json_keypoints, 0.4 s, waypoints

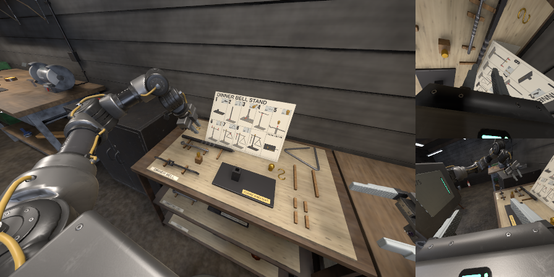R 393 -197 1051, -11 99 -7, 99 11 -4, 110. L 616 348 954, 47 -22 -85, 88 18 44, 31. Base. Head 27 38. Camera 127 39 1340, 70 36 -62, 45 -89 0
{"right": {"points": [406.5, -315.6, 1059.3, 328.4, -203.8, 1053.2, 457.5, -189.4, 1048.6]}, "left": {"points": [559.2, 375.0, 1056.2, 638.2, 352.9, 964.9, 592.9, 343.9, 942.4]}, "base": [0.0, 0.0, 0.000], "head": [0.472, 0.665]}

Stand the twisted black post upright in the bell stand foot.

{"right": {"points": [406.5, -315.9, 1059.0, 328.3, -204.1, 1052.9, 457.5, -189.7, 1048.3]}, "left": {"points": [637.3, 336.2, 938.4, 702.6, 338.8, 834.5, 654.0, 336.5, 816.8]}}
